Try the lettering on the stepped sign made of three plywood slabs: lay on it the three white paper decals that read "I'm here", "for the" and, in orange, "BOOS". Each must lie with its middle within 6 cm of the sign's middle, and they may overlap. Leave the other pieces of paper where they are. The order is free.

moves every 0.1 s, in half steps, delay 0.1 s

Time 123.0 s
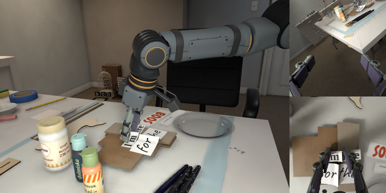C518 R485565371474593524541488590036e580502374 L533552230432530567572543554106e639509229

R514448521498504499493
R525428548496508501500
R538428573493514502489
R551444598491518503500
R560464611491520503500
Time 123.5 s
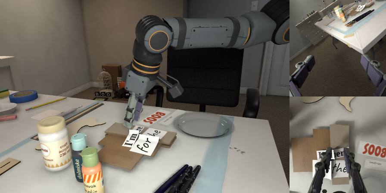C518 R488557377474594524544490589026e582499383 L533553230432530567572543554106e639509229

R564488618491520503500
R566506619489520503500
R560520611491520503500
R552528596491518503500
R537522564
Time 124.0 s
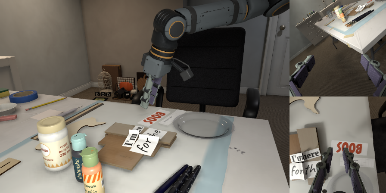C518 R500555399474594521556497583026e591482409 L533552230432530567572543554106e639509229

hold
hold
R505498504500502500500
hold
hold
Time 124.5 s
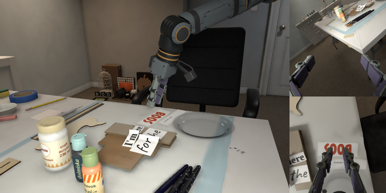C518 R504558407474595520560500580026e592474415 L533552230432530567572543554106e639508229

R496518505
R491538510
R489552509
R492552506
R497544501
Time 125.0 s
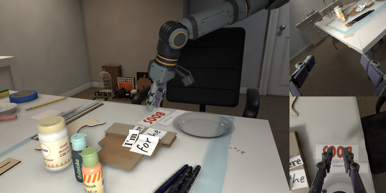C518 R503563409475595520561500579026e593481411 L533552230432530567572543554106e639509229

R500534500
R494520505
R489508509499500502474
R490506512
hold
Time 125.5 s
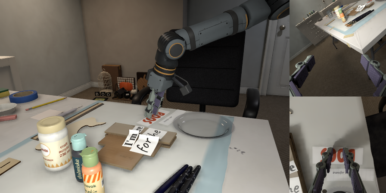C518 R501569409474595520561500580025e592487406 L534552230432530567572543554106e639508229

hold
hold
hold
R503504503
hold
